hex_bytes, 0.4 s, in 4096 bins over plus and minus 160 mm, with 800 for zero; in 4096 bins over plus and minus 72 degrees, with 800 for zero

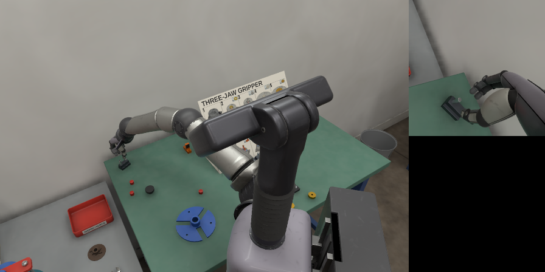R -382 801 862, 0 100 0, -80 0 61, 28, tips 12 19 105, 20 59 105, 5 60 105, -8 34 56. Base. Camera 1721, -3 64 77, 100 5 0

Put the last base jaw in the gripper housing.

7F07EC92F800800800A78800800800800800800800800800800800800800800800
